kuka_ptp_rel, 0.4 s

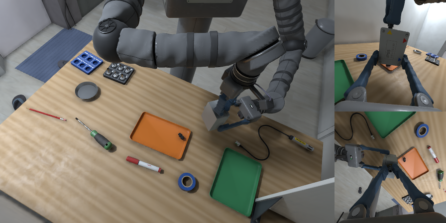R joints 82 21 -77 99 129 -125 -89, 495 -30 987, -1 1 -100, 50 -87 -2, 14. L joints 22 36 -48 96 -55 45 -110, 477 -8 882, 17 -98 0, -98 -17 0, 69. Camera 791 -312 1517, -49 16 -86, 16 98 10

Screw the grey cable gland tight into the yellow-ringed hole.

R: PTP_REL {A1 7.76, A2 0.63, A3 -9.91, A4 -0.21, A5 -0.38, A6 11.77, A7 45.03}
R: GRIP(10.2)
L: GRIP(58.9)
